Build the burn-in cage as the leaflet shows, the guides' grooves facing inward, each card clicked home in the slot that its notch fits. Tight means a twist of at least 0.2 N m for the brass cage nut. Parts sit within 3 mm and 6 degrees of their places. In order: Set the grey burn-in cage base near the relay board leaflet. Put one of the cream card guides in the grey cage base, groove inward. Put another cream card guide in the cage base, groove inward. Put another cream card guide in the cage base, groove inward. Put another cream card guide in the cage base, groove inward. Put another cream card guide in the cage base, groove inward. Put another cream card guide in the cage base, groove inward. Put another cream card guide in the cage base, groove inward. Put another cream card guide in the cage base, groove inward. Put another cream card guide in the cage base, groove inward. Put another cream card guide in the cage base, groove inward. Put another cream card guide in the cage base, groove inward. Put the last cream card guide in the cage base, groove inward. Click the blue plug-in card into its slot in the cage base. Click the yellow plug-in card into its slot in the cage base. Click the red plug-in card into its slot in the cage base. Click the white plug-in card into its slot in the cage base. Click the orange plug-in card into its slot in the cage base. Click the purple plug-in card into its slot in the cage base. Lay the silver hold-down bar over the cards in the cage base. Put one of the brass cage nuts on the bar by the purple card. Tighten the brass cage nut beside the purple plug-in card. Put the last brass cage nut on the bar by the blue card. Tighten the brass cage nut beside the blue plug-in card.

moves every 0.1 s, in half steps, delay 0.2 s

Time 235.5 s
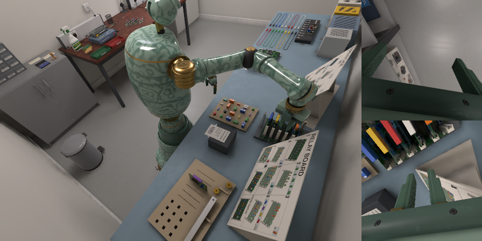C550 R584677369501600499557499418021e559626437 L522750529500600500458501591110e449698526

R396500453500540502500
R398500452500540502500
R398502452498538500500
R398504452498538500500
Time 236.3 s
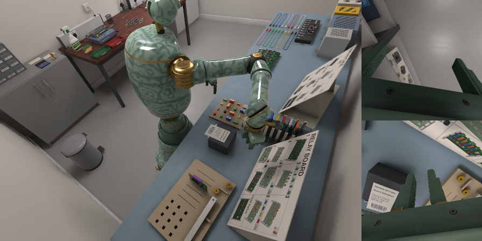C550 R538678347500600499500499400021e562626416 L522750529500600500458501591110e449699526

R399506454498538500500
R399508454498538500500
R401510454500538502500
R401512454500538502500
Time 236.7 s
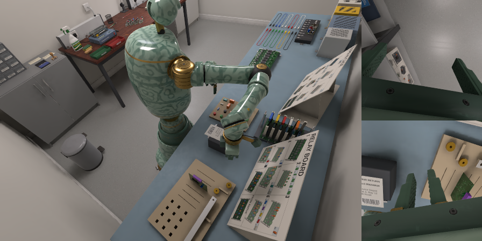C550 R516679338500600499471499404021e560627397 L522750529500600499458501591110e449699526

R401516454498538500500
R408518458498536500500
R421522463499532502500e457520430
R442526473499522502500e466522453
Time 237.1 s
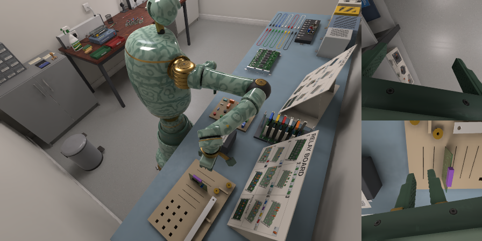C550 R495683328500600499446499416021e551628376 L522750529500600499458501591110e449699526

R465526484498512500500
R484518492500506500500
R493508497
hold
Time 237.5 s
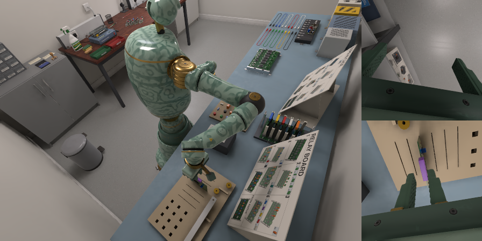C550 R487688324499600499436499423021e545631368 L522750529500600500458501591110e449698526

hold
hold
hold
R500512500
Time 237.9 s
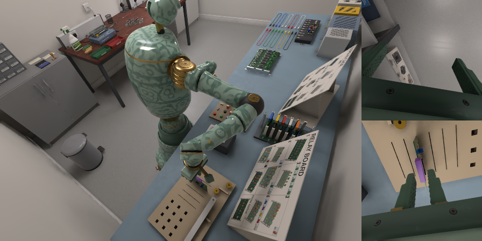C550 R487688324499600499436499423021e545631368 L522750529500600500458501591110e449698526

R500524502
R500530502
R500528500
R500520500
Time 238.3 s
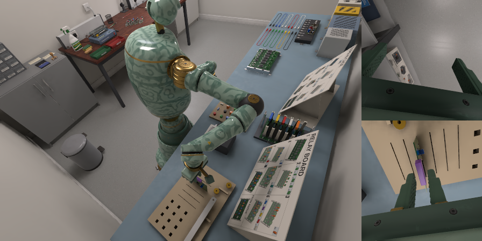C550 R487693324499600499436499423021e545632368 L522750529500600500458501591110e449699526

R500512500
R498506500
hold
hold
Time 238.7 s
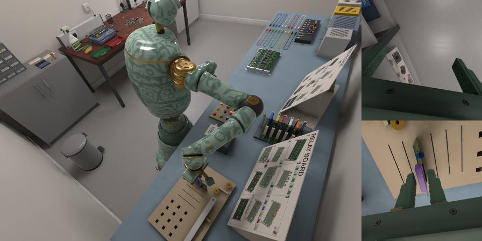C550 R487696324499600499436499423021e545633368 L522750529500600500458501591110e449699526

R500498500500498500479
hold
R500500500500500500500
hold
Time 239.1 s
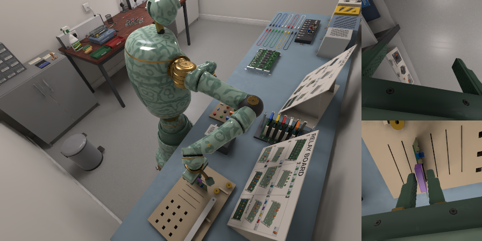C550 R487695324499600499437499422009e545633368 L522750529500600500458501591110e449699526

R500496500
R500480500
R502458501
R521434509500492500500
R543422518500484500500
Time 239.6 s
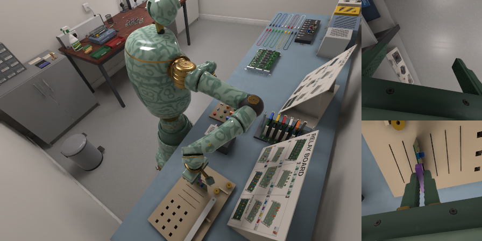C550 R487689324498600499437498422009e545632369 L522750529500600500458501591110e449699526

R569430529500474500500
R584444535500468500500e545478576
R596456539502464500500e543482586
R598464540502464500500e535480586
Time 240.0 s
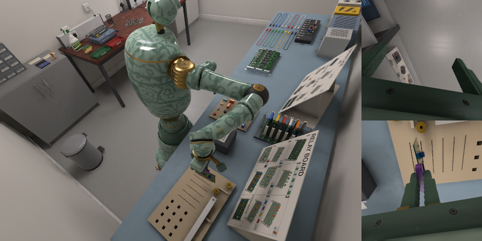C550 R503676331498600498454498411009e554627381 L522750529500600500458501591110e449699526

R600468542501462498500e532476593
R600472542501462498500e523478589
R600474542502462500500
R602476541502462500500
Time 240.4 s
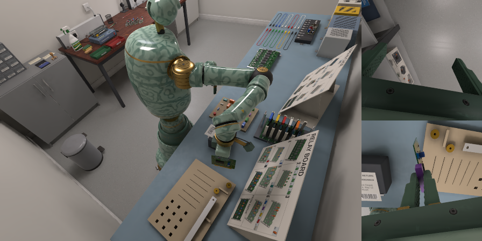C550 R521670338499600499476499403009e560623400 L522750529500600500458501591110e449699526

R600478542502462500500
R600478542500462498500
R602480541500462498500e498494562
R600482542502462500500
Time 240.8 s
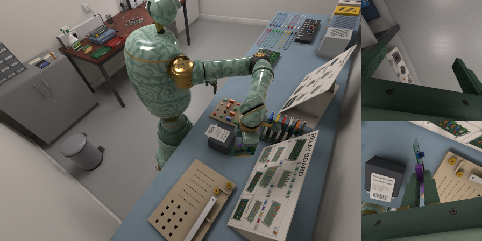C550 R546665348499600499508499400009e562618417 L522750529500600500458501591110e449698526

R600482540502462500500
R602482541500462498500
R602484541500462498500
R600486542500462500500
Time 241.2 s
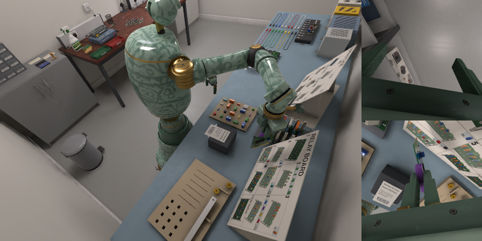C550 R565661356499600499532500405009e561617428 L522750529500600500458501591110e449699526

R600490542502462500500e497498513
R602492541501462498500
R602496539500462498500
R602500539500462498500
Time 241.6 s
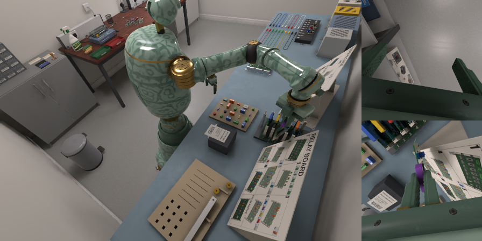C550 R587659365499600500558500418009e560615431 L522750529500600500458501591110e449698526

R600510540502462500500
R598518538502464500500
R579534530500472498500
R556548520500480498500
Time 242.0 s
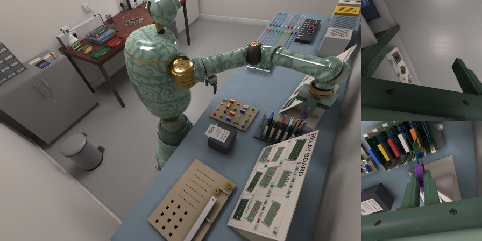C550 R611662375498600500580501439009e561616427 L522750529500600500458501591110e449698526

R529546510501488498500
R510536500
R500520498
hold
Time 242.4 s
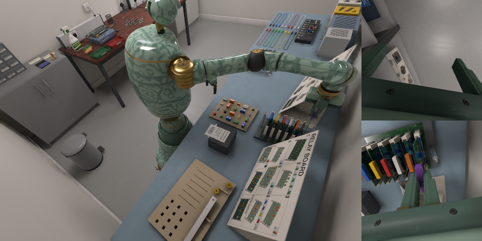C550 R617670377499600500584501446009e562622423 L522750529500600500458501591110e449698526

R498500499
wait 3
R498500500
R498502499
R496506499
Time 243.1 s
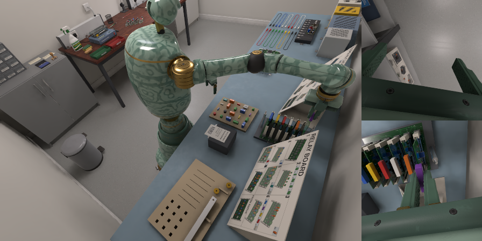C550 R617671377499600500584501445009e562623423 L522750529500600500458501591110e449698526

R496506499500500498500
R498506500
R498508500
R498508500
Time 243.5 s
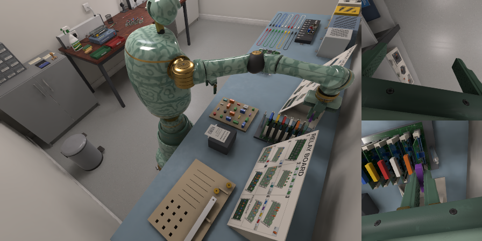C550 R616673377500600500584500445009e562624424 L522750529500600500458501591110e449698526

R500508500
R500508500
R498508500
R498506500
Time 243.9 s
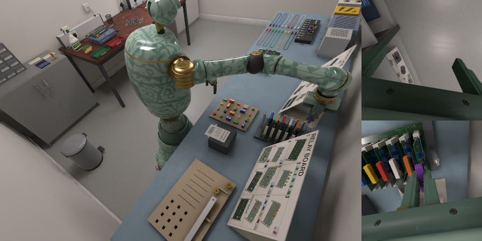C550 R616675377500600499584500445009e561625424 L522750529500600500458501591110e449698526

hold
hold
hold
R500514498
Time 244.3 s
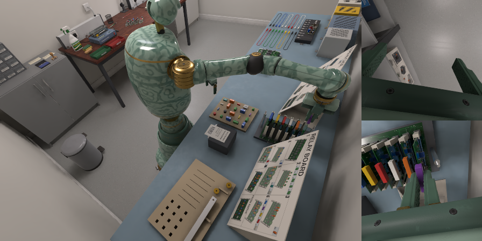C550 R616676377500600500584500445009e561625424 L522750529500600500458501591110e449698526

R500528500
R500538500
R498538500
R498536499
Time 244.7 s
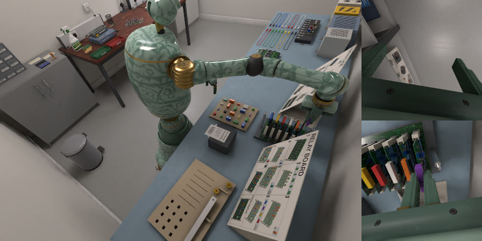C550 R616682377500600500584500445009e561629424 L522750529500600500458501591110e449698526

R498532500
R500526500
R500522500
R498522499
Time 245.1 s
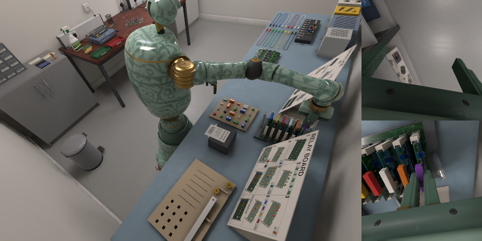C550 R616688377500600500584500445009e561633424 L522750529500600500458501591110e449698526

R498524499
R500530500
R500534500
R500534500
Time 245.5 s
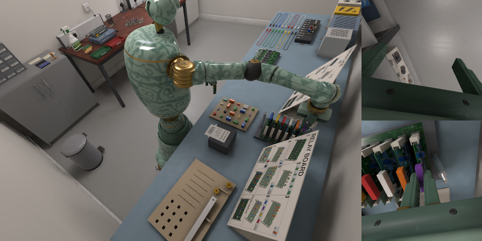C550 R616690377501600499584499445009e561634423 L521750529501600499458501591110e449698526

R501530498
R501520498e499516496
R501508498
R500504500
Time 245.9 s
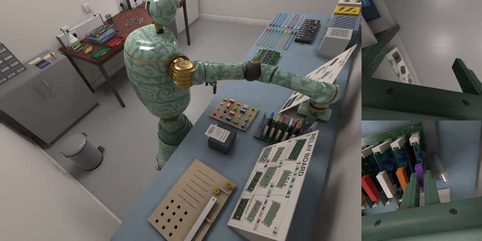C550 R616690377501600500584499445009e561635423 L521750529501600499458501591110e449699526

R500500500
R500500500498500500500
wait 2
R500510500
R500520500
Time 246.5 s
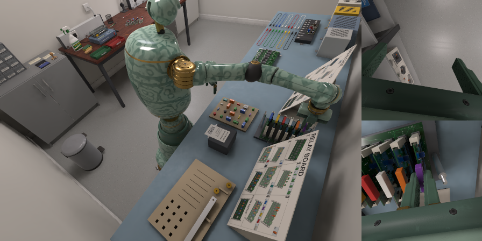C550 R616690377500600500584500445009e561635423 L522750529500600500458501591110e449699526

R500528500
R500534498
R500536498
R501532498
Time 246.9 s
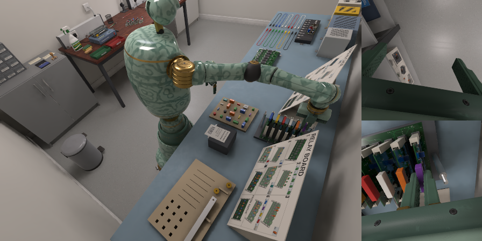C550 R616690377501600499584498445009e560636423 L521750529501600499458501591110e449698526

R502518500
R502506500
R500500500
R500498498
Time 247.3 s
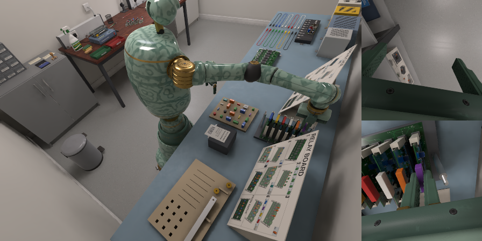C550 R616691377500600500584500445009e561635423 L522750529500600500458501591110e449699526

R498496499
hold
hold
hold
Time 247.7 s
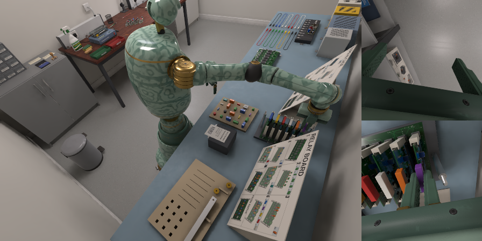C550 R616691377500600500584500445009e561635424 L522750529500600500458501591110e449699526

R500496500500500500512
hold
R498498500
hold
R500488500
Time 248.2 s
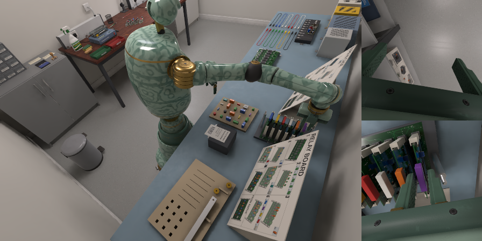C550 R616690376500600500584500445021e561635423 L522750529500600500458501591110e449699526

R500466500
R498440499500512500500
R496418499498530500500
R483408490498544500500
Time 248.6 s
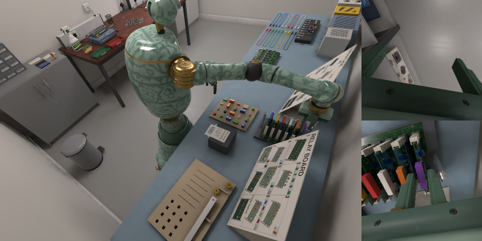C550 R616685376500600500583500444021e561631424 L522750529500600500458501591110e449699526

R466410477500552502500
R443424460500556502519
R426444448500556502500
R416464442499556502500
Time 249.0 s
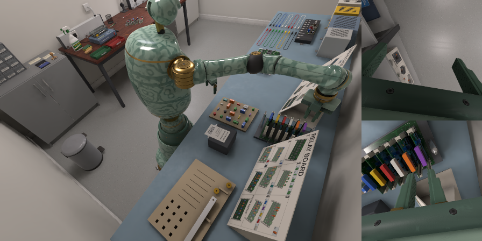C550 R610665372499600499556500417021e561622425 L522750529500600500458501591110e449699526

R411482439499556502500
R409494437500556502500
R409502435500556502500e502512475
R409508435501556504500e503518462
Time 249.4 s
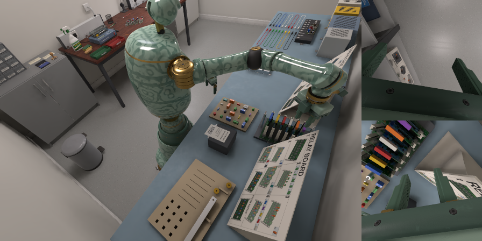C550 R594660361498600499523499403040e562619424 L522750529500600500458501591110e449699526

R409512435499554504500e502520458
R411514437500554502500e501520452
R411516439500556502500
R411520439500556502500
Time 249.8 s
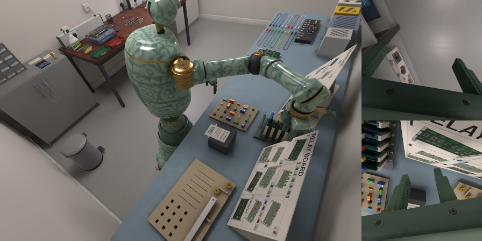C550 R572662346497600501477500403040e562623415 L522750529500600500458501591110e449698526

R413522438500554502500
R413524438501554504500
R414524440500554502500
R414526440500556502500e479534427
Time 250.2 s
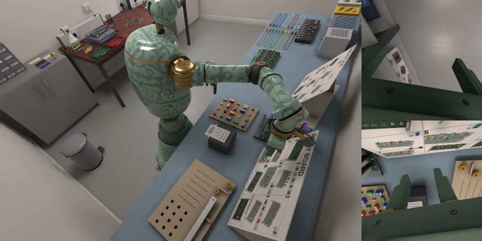C550 R554667333496600503440500420040e561628402 L522750529500600499458501591110e449699526

R414526440500556502500e471538423
R413528438500554502500
R414528440500554502500
R414528440500554502500
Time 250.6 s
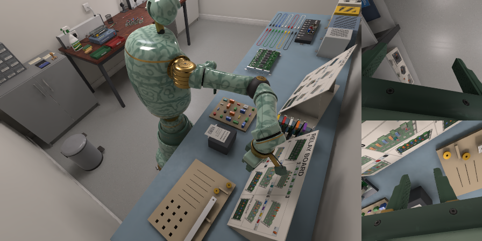C550 R535673320497600505413500451040e555634385 L522750529500600499458501591110e449698526

R414528440500556500500
R416530442500556500500
R416532442500554500500
R416534440500554502500e434518431
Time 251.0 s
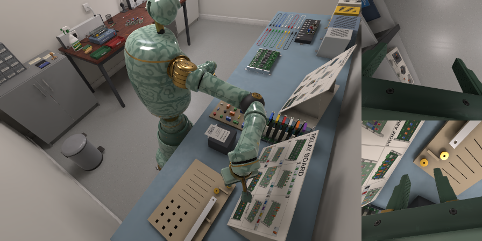C550 R519678309499600507401500486040e544639369 L522750529500600499458501591110e449698526

R416536440500554502500e431512436
R416540442500556500500
R417544444500556500500
R424546450500552502500
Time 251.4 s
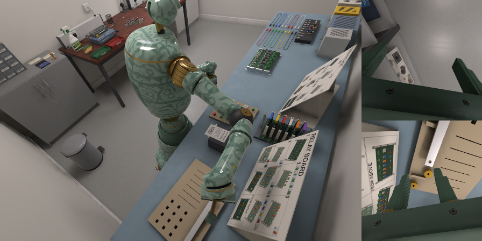C550 R501686296502600508403499526040e530640355 L522750529500600500458501591110e449699526

R436546458500546502500e437442453
R457542467500534500500e447434465
R477536481498518500500e461454476
R490526492499506502500
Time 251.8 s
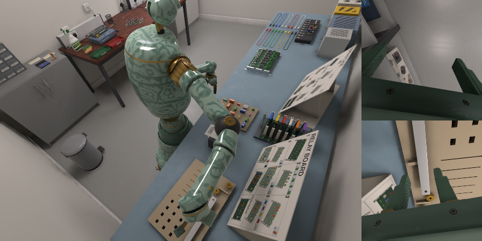C550 R487695286505600508419500559040e515629344 L522750529500600499458501591110e449698526

R497514497
hold
hold
hold
